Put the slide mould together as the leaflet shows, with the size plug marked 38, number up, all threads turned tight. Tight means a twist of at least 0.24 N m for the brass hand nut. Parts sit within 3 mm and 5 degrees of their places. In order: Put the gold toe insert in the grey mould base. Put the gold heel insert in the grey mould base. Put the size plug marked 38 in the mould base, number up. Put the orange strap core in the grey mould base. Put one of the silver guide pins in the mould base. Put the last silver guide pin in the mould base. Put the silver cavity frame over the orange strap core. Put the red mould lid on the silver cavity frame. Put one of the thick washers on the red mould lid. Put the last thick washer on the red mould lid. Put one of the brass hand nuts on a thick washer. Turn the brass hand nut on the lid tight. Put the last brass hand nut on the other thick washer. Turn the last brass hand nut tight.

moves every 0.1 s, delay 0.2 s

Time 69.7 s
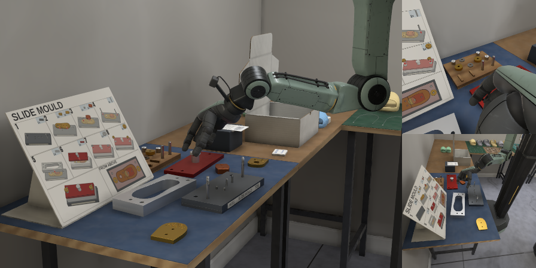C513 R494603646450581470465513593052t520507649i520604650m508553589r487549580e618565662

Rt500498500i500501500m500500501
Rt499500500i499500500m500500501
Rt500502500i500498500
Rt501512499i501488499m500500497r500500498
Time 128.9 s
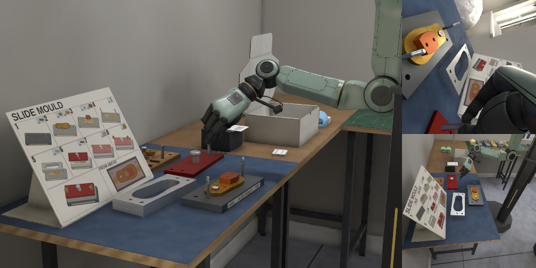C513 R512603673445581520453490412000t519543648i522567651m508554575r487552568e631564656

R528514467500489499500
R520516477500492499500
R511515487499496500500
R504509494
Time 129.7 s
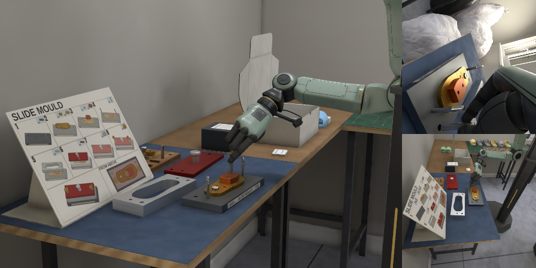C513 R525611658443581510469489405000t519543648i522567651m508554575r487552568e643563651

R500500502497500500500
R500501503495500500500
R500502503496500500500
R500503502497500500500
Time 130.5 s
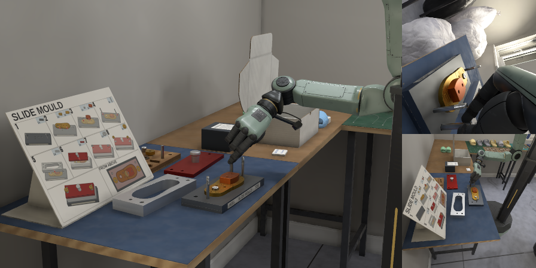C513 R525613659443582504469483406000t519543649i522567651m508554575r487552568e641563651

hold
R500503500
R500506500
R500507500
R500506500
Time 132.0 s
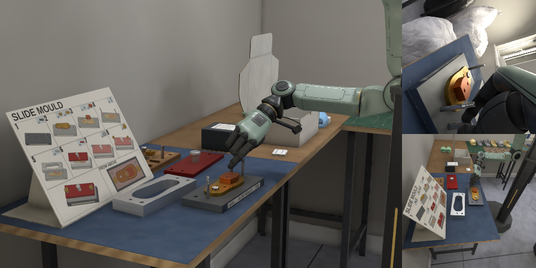C513 R525616659443582504469483406000t519542649i522568651m508554575r487552568e641564651

Rt500497500i499503500
Rt501494500i499508499m500499503r500499503
Rt501492500i499509499m500499505r500499506
Rt500495500m500499509r500499506
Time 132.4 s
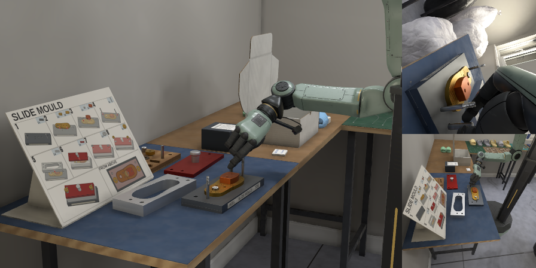C513 R525616659443582504469483406003t519540649i521570651m508554575r487552568e641564651

Rt500499500m500501506r500499506
Rm500500503r500498505
Rm500500503r500498505
hold
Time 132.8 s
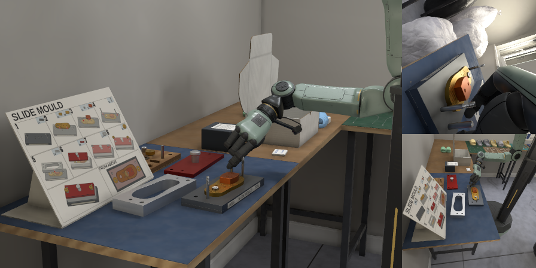C513 R525616659443582504469483406012t520534649i521578650m508553584r487550576e641564651

Rm499500503
Rm499500503
R500498500
R499489501m500500502
R495481504
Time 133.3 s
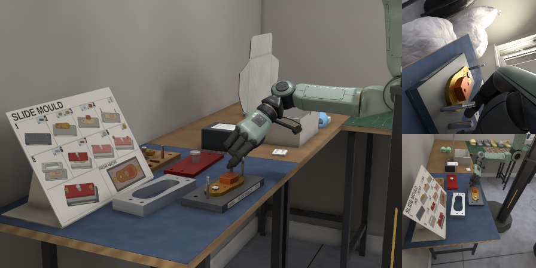C513 R525616659443582504469483406012t520535649i521578650m508552588r487548580e641564651

R482484516501500501500
R469493527
R462498533501500500500
R460498534
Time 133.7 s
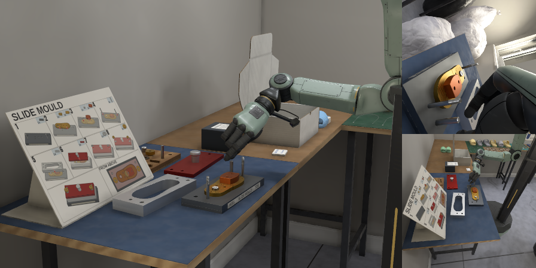C513 R519610663442581505469484406011t520535649i521578650m508552589r487548580e633564655

R461497533502500500500
R463497532
R463497533502500500500
R462498534502500500500
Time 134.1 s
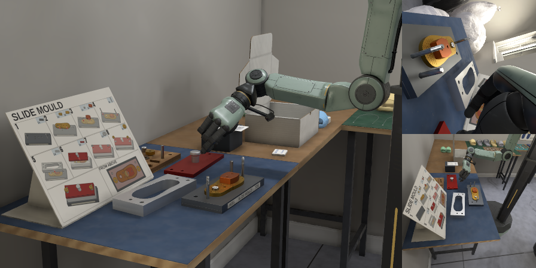C513 R504609676442581506470485406011t520535649i521578650m508552589r487548580e618564663

R462498533502500500500
R462498533502500499500
R463497533
R465498531
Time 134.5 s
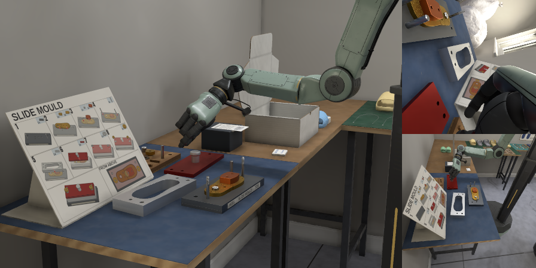C513 R484608693442581508470488405011t520535649i521578650m508552589r487548580e594557677

R475505522501501500500
R487512511
R496510504
R500502500501500500500
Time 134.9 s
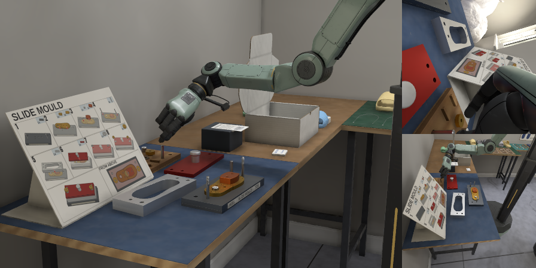C513 R471610704443582508470489405011t520535649i521578650m508552589r487548580e581549686

R501500499
hold
R500502500
R500506501
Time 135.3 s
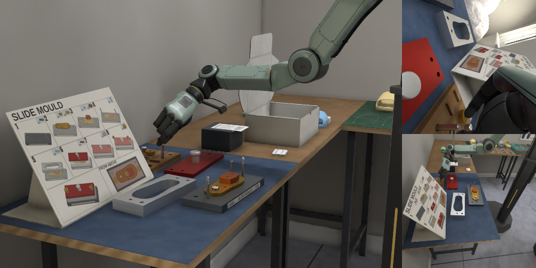C513 R471611704443582509470489405011t520535649i521578650m508552589r487548580e580549686

R500511501
R500512500500501500500
R500511500
R500506500
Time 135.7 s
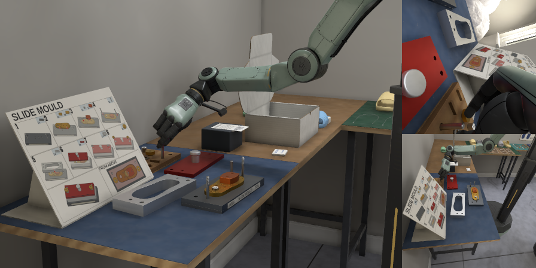C513 R471615705443582509470490405011t520535649i521578650m508552589r487548580e580548687

hold
hold
hold
Rt500504500i500498500
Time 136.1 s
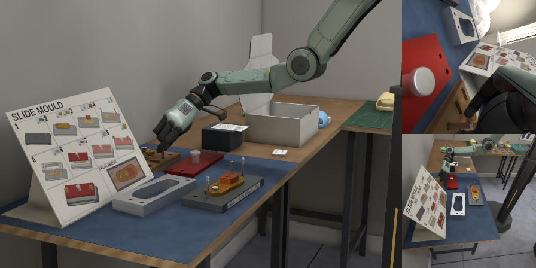C513 R470617705443582510469490405011t520535649i521578650m508552589r487548580e579548687

R501499500t500505500i500496500
Rt500505500
R500500500t500505500i500496500
Rt499504500i500496500
Rt500504500
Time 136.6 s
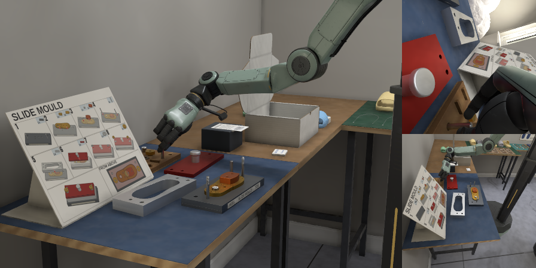C513 R471617705443582510469490405004t520540649i521574650m508552589r487548580e580548687

Rt500504500i501496500
Rt500505500i500496500
Rt500500499i501496500
Rt500503499i500498499
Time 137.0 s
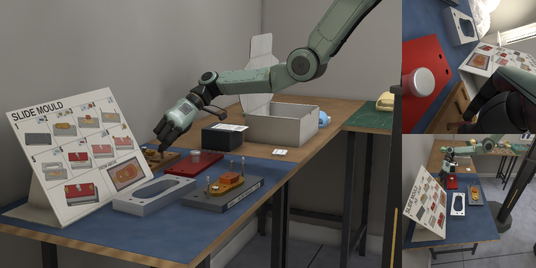C513 R471617705443582510469490405000t519544649i521571650m508552589r487548580e579548687

Rt501507497i501494497m500500497r500501497
Rt501510497i501493497m500500496r500500496
hold
R500497500m500500496r500500497
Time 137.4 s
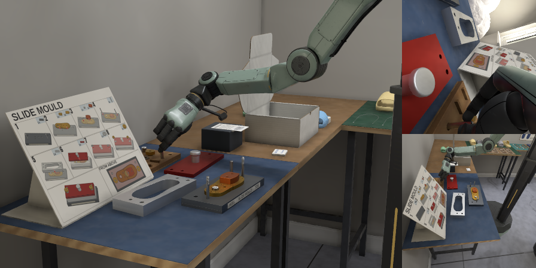C513 R471617705443582510469490405000t519545648i522569649m508552587r487549577e579548687

R501488499m500500496r500500497
R502478495m500500496r500500497
R506477481m500500496r500500497
R510481466m500500496r500501497
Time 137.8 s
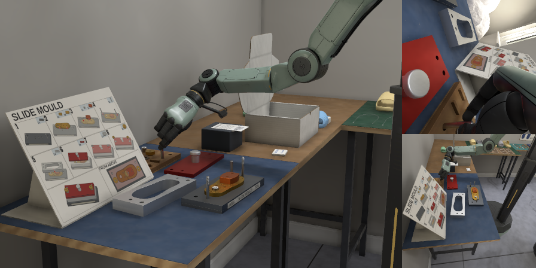C513 R471612704443582510469490405000t519545648i522569649m508553582r487548573e581549685

R513485455
R514488451m500500497r500501497
R515492449
R515494449m500501498r500501498
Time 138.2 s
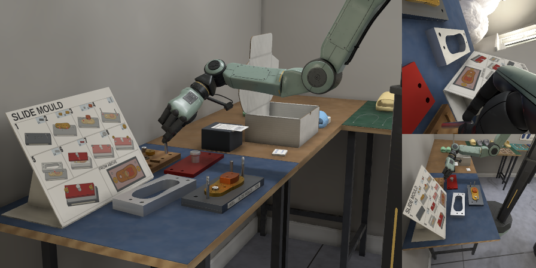C513 R476604686443582510469490405000t519545648i522569649m508553578r487550570e592557674

R515496449
R515498448m500501499r499502499
R515500448
R515500449
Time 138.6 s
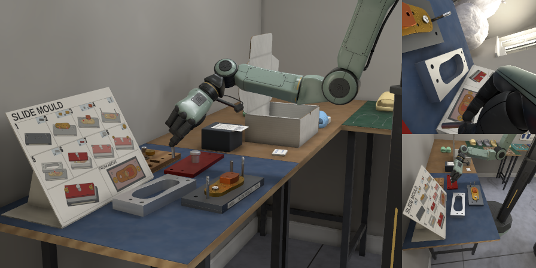C513 R483603666443582510469490406000t519545648i522569649m508554576r487551568e601561666

R516501449
R516502449
R515503449
R515505449
